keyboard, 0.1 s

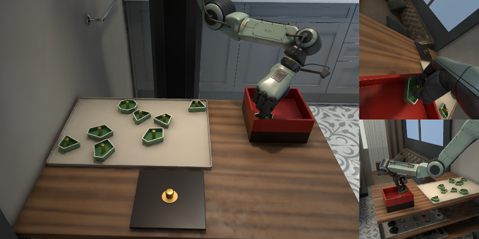R 285 612 808, -17 98 8, -72 -7 -69, 6, tips 19 39 149, 21 74 150, 8 54 76, -14 51 67. Camera 707, 0 62 79, 100 0 0

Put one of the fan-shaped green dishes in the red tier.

> a2 r8 w1 middle 0 -1 4 ring 0 0 4
